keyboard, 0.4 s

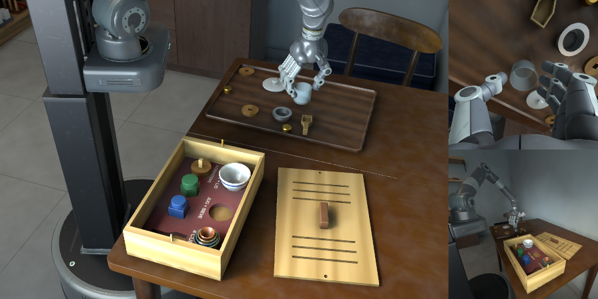R 262 874 1368, -3 100 -1, -97 -3 -26, 65, tips 0 -45 176, 30 43 178, 0 43 178, -30 43 178. Base. Camera 936, 0 64 77, 100 -1 0

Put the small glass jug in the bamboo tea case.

> f3 x5 thumb 0 4 0 index 0 -4 0 middle 0 -4 0 ring 0 -4 0
